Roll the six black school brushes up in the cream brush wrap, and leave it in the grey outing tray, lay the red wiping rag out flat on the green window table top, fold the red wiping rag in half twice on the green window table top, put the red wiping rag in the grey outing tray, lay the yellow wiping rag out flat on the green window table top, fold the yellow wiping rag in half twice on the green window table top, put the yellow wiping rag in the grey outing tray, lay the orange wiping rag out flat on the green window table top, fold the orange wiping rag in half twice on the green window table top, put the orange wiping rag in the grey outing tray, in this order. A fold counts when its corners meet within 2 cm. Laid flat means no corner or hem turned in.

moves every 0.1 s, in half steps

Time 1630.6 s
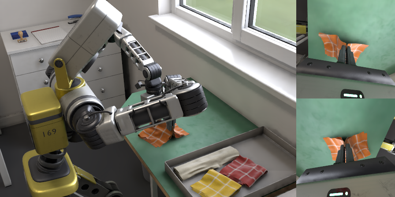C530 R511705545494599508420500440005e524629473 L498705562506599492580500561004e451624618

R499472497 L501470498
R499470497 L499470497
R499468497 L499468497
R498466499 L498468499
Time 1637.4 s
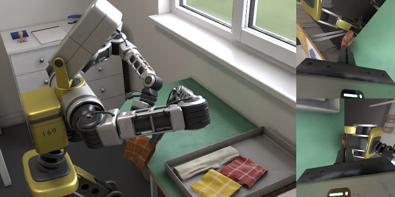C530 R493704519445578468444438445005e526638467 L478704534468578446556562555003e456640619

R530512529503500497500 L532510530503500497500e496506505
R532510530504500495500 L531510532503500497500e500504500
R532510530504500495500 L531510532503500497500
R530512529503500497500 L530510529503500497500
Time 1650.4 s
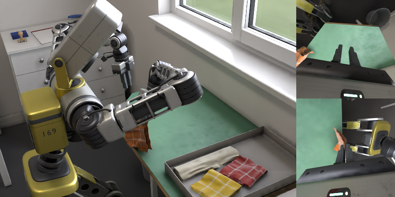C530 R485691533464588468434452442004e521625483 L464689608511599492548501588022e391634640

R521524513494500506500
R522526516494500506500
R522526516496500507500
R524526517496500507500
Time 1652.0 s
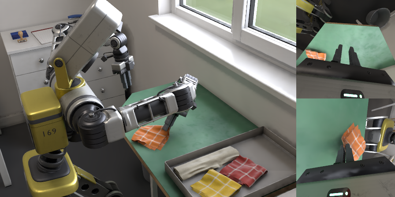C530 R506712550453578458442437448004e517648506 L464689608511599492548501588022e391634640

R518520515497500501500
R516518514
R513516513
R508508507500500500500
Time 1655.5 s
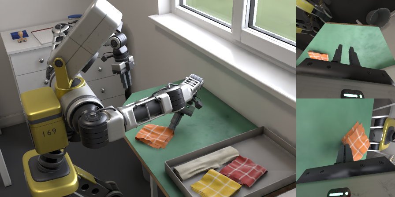C530 R511714555452577457442436449002e511653514 L464689608511599492548501588022e391634640

R500492500504500495500
R496482499510500489500
R492474497513500486500
R492472499513500486500
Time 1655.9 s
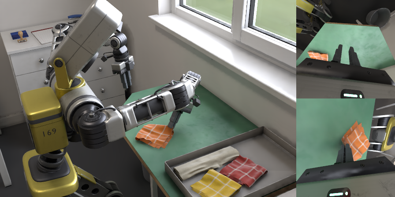C530 R511711555458582462438443446002e515647509 L464689608511599492548501588022e391634640

R494472500513500487500
R494472500513500487500
R493470502513500487500
R494470504511500485500
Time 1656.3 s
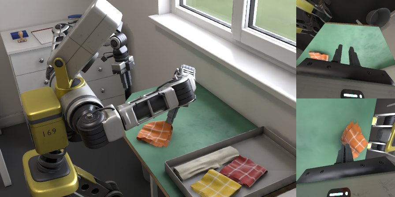C530 R509705555466589470433455441002e518638502 L464689608511599492548501588022e391634640

R497470503511500485500
R497468503513500487500
R498466506512500489500
R497466508511502491500
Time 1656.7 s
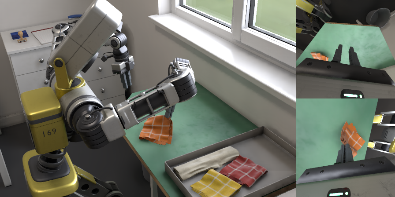C530 R508698556475594479429467437002e518631497 L464689608511599492548501588022e391634640

R499464508511502491500
R499462508511502491500
R499458508511502491500
R501458511511502491500
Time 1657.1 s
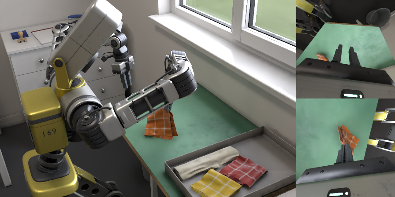C530 R508690558481597487427477436002e518625494 L464689608511599492548501588022e391634640

R500458513511502491500
R499456515511502491500
R499456515511502491500
R497458514511502491500
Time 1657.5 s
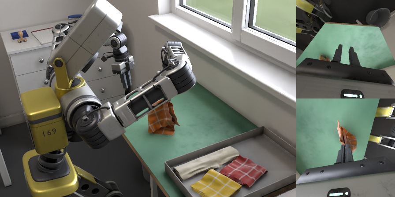C530 R508680561488599496425488436002e516619491 L464689608511599492548501588022e391634640

R497458514513502492500
R497458514513502492500
R495462515511502491500
R495464515511502493500
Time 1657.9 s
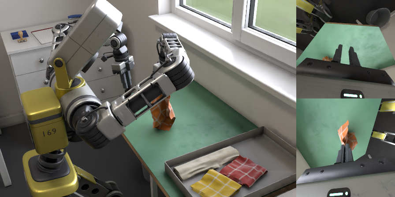C530 R507672564494600505423498436002e515614489 L464689608511599492548501588022e391634640

R493466514508502496500
R493466514504502499500
R492468518504502501500
R491468520504502501500
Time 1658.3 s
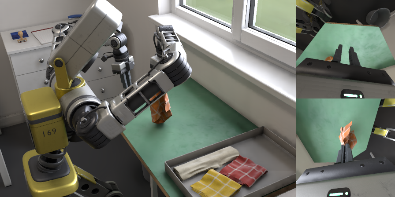C530 R506665567495599509422502437002e513612490 L464689608511599492548501588022e391634640

R492468518504502501500
R489470520504502501500
R488472521503502503500
R490472522503502503500
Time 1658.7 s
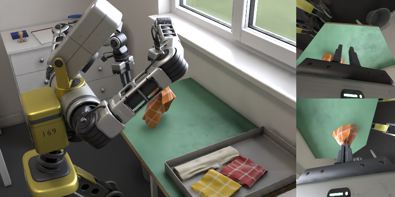C530 R504658571494599512421503439002e510610493 L464689608511599492548501588022e391634640

R490472524504502501500
R488472523504502501500
R487474525504502501500
R488476523504502501500
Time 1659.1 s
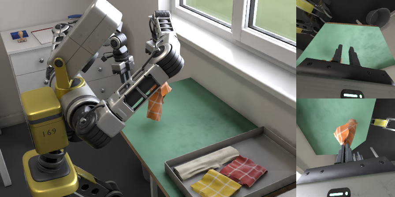C530 R501652576493599514420503440002e507608497 L464689608511599492548501588022e391634640

R493486514
R498496506502502501500
R500500500
hold
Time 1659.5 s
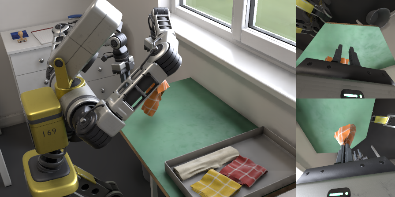C530 R500650578492598516419503441002e506608498 L464689608511599492548501588022e391634640

hold
hold
hold
hold
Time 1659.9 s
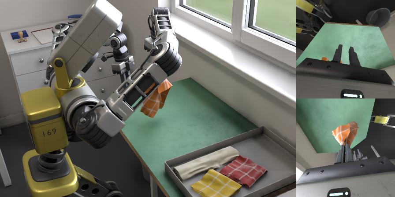C530 R500650578492598516419503441002e506608498 L464689608511599492548501588022e391634640

hold
hold
hold
hold
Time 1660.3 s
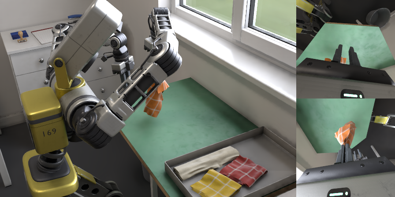C530 R500650578492598516419503441002e506608498 L464689608511599492548501588022e391634640

hold
hold
hold
hold
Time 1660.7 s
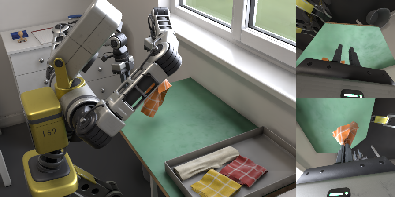C530 R500650578492598516419503441002e506608498 L464689608511599492548501588022e391634640

hold
hold
hold
hold
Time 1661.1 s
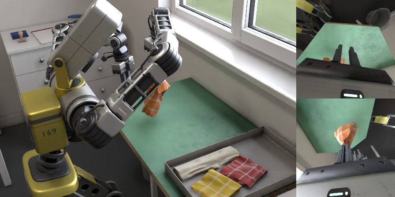C530 R500650578492598516419503441002e506608498 L464689608511599492548501588022e391634640

hold
hold
hold
hold
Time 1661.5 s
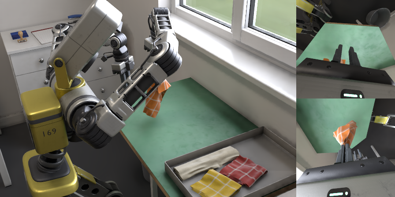C530 R500650578492598516419503441002e506608498 L464689608511599492548501588022e391634640

hold
hold
hold
hold
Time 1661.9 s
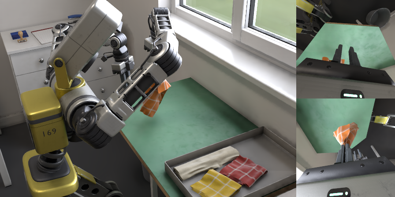C530 R500650578492598516419503441002e506608498 L464689608511599492548501588022e391634640

hold
hold
hold
hold
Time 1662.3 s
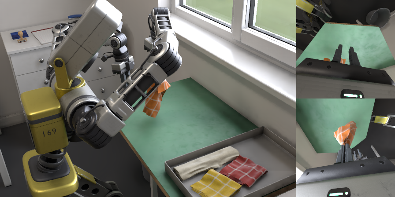C530 R500650578492598516419503441002e506608498 L464689608511599492548501588022e391634640

hold
hold
hold
hold
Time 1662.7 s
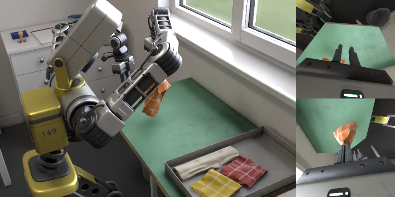C530 R500650578492598516419503441002e506608498 L464689608511599492548501588022e391634640

hold
hold
hold
hold
